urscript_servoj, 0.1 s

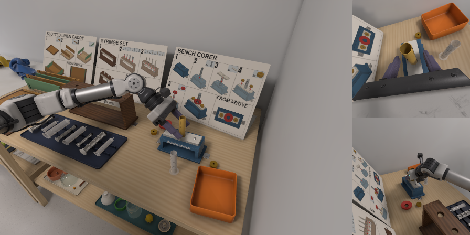R joints -28 75 81 93 77 57 38, 752 -335 96, -4 -76 -65, -100 6 -1, 61. Torso joints 661. Base. Camera 272 -501 529, 74 29 -60, 36 -93 -1
servoj([-0.4928, 1.3054, 1.4160, 1.6168, 1.3435, 1.0002, 0.6603])
rq_move(114)
set_torso([0.661])
set_base([0.000, 0.000, 0.0000])

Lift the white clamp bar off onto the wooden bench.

servoj([-0.4946, 1.3022, 1.4193, 1.6180, 1.3460, 0.9985, 0.6611])
